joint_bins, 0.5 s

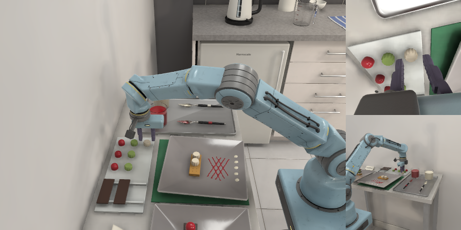R joints -7 49 -35 71 4 80 39, 674 -111 40, 0 -1 -100, -100 0 0, 33. Torso joints 434. Camera 507 718 728, 6 -81 -58, -100 -6 -2

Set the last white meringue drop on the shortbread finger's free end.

128 131 129 132 133 120 129 117 128
